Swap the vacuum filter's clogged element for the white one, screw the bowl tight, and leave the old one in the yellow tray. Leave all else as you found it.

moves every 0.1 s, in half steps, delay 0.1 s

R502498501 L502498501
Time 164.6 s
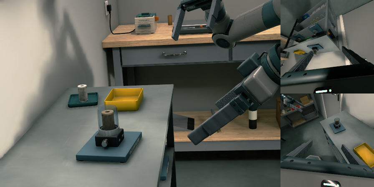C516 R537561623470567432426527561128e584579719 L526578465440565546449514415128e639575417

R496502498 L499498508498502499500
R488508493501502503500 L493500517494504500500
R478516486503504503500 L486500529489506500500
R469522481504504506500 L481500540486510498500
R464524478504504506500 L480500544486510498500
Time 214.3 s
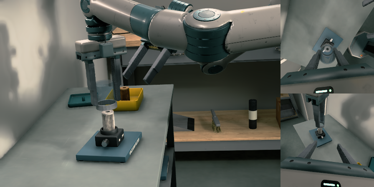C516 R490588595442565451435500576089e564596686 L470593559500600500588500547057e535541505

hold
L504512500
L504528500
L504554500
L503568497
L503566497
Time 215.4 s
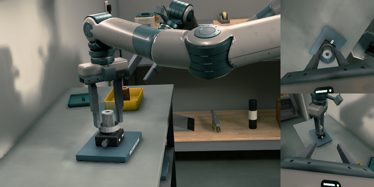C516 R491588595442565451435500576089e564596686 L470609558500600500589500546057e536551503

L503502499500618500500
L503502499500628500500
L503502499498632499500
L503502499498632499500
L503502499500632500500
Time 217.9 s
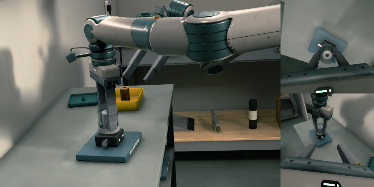C516 R491588595442565451435500576089e564596686 L470610559499600499472500596057e535542502

L505500498500624500500
L504500500500586500500
L504500500501544498500
hold
hold
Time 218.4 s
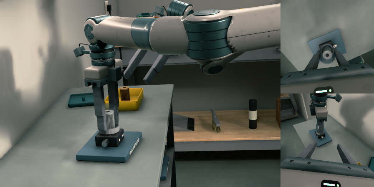C516 R490588595442565451435500576089e564596686 L470610559499600500548500588057e535541502

hold
L504500500501500498512
hold
hold
L503498499500500500500
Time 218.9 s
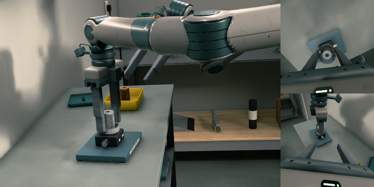C516 R491588595442565451435500576089e564596686 L471610559500600500549500587069e535541502

L503498499500492500500
L503498497500454500500
L503498497500412500500
L503496497500382500500e499510508
L503496499500372500500
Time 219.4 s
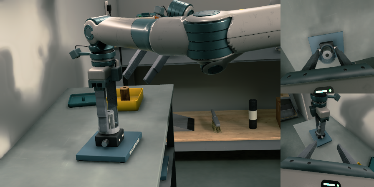C516 R491588595442565451435500576089e564596686 L471610559500600500517500599069e535541502

L503496499500370500500
L503498499500370500500
L503498499500370500500
L503498499500368500500
L503496499500368500500
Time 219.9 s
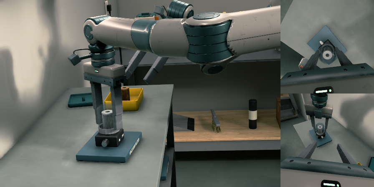C516 R491588595442565451435500576089e564596686 L471610559500600500426500567069e535543502

L503496499499368502500
L503498499499370502500
L503498497500370500500
L503498497500370500500
L503496499500370500500e501512509
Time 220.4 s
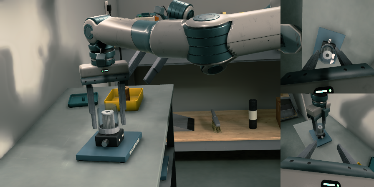C516 R491588595442565451435500576089e564596686 L471610559500600500404500472069e535543502

L503498499500370500500
L503498499500370500500
L501496498499368502500
L503496499499368502500
L503496499500370500500
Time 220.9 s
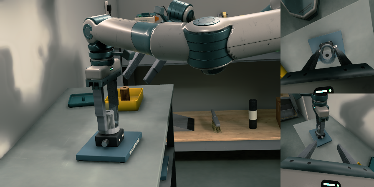C516 R490588595442565451435500576089e564596686 L471610559500600500474500404069e535545503

L503498497500370500500
L503498499500370500500
L503498499500376500500
L503498499500414500500
hold
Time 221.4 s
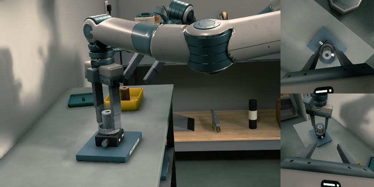C516 R490588595442565451435500576089e564596686 L471610559500600500566500425069e535547503

hold
L503498499499498502460
L503498499499500502460
L503498497500500500460
L503496497500500500490
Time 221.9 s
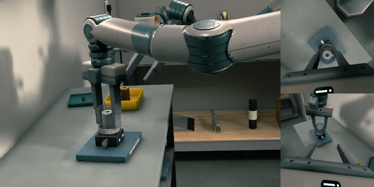C516 R490588595442565451435500576089e564596686 L470610559500600500573500432056e535547503

L503496497500508500490
L503498497500546500490
L503498497500588500500
L503498497500618500500
L503498497500628500500
L503498497500630500500
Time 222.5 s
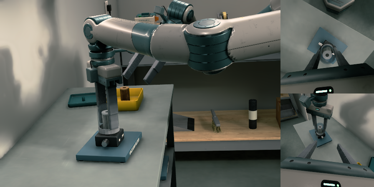C516 R491588595442565451435500576089e564596686 L471610559500600500538500408056e535546503

L503498497500632500500
L503498497500632500500
L503498499500630500500
L504498500500630500500
L504498500500630500500
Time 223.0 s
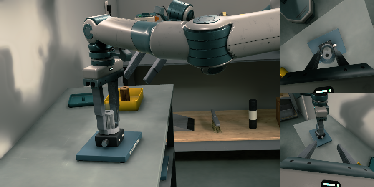C516 R490588595442565451435500576089e564596686 L471610559500600500441500419056e535544502

L504496500500632500500
L504496500500632500500
L504496500500632500500
L504496500500630500500
L504496500500630500500
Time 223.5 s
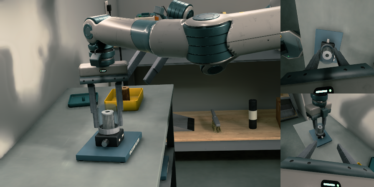C516 R490588595442565451435500576089e564596686 L470610558500600500400500507056e535543502

L504496500500630500500
L504496500500632500500
L506496500500632500500
L506496500500632500500
L507496499500632500500
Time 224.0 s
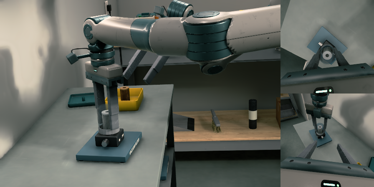C516 R490588595442565451435500576089e564596686 L470610559500600500453500589056e535542502

L507496499500630500500
L507496499500624500500
L507496499500586500500
hold
L505496498500512500500
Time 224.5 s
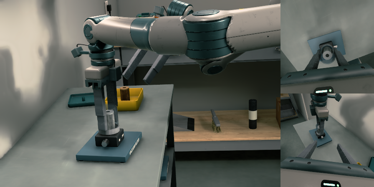C516 R490588596442565451435500576089e564596686 L470610559500600500544500590056e535541502

hold
hold
L505496498500500500513
hold
L505496498
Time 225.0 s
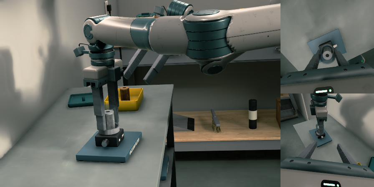C516 R490588596442565451435500576089e564596686 L470610559500600500549500587064e535541502

hold
L503500499500492500500
L503500499500454500500
L503498499500412500500
L503496499500382500500e501512509
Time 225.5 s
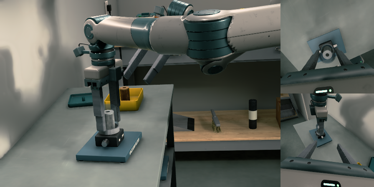C516 R490588595442565451435500576089e564596686 L471610558500600500541500591069e535541502

L503498499500372500500
L503498499500370500500
L503498499500368500500
L503496499500368500500
L503498499500370500500
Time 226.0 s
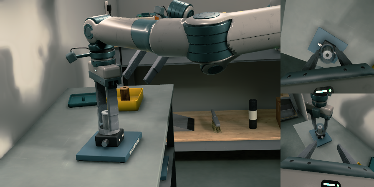C516 R490588595442565451435500576089e564596686 L471610559500600500449500586069e535542502

L503498499500370500500
L503498497500370500500
L503498497500368500500
L503498497500370500500
L503498499499370502500
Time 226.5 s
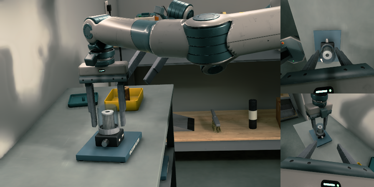C516 R490588595442565451435500576089e564596686 L471610558501600500400501502069e535543503

L503498499499370502500
L503498499500368500500
L503498499500368500500
L503498499500370500500
L503498499499370502500e502516505
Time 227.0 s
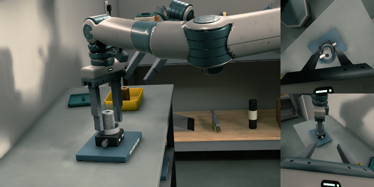C516 R491588595442565451435500576089e564596686 L471610558501600500446500416069e535544503

L503498499499370502500
L503498499500370500500
L503498499500370500500
L503498499500376500500
L503498499500414500500
